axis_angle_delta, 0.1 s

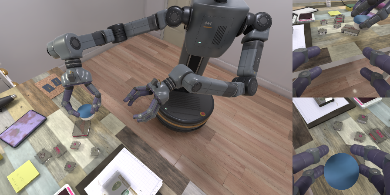R 701 -551 90, 60 29 -75, 44 -90 0, 38, tips 22 -31 174, 22 26 173, -22 42 175, -22 -42 176. L 636 -360 63, 55 -73 -41, -80 -60 0, 78, tips 22 49 176, 22 -49 176, -22 -49 176, -22 49 176. Camera 1015 -267 609, -64 -7 -77, -15 99 4

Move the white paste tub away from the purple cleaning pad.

right position: 0.7 3.9 0.0; rotation: 0.00 0.00 1.00 8.0; gripper: 3.7; thumb: 0.0 0.1 0.0; index: 0.0 -0.1 0.0; middle: 0.0 -1.7 -0.3; ring: 0.0 1.7 -0.3
left position: 0.0 0.0 0.0; gripper: 7.9; thumb: 0.0 0.0 0.0; index: 0.0 0.0 0.0; middle: 0.0 0.0 0.0; ring: 0.0 0.0 0.0
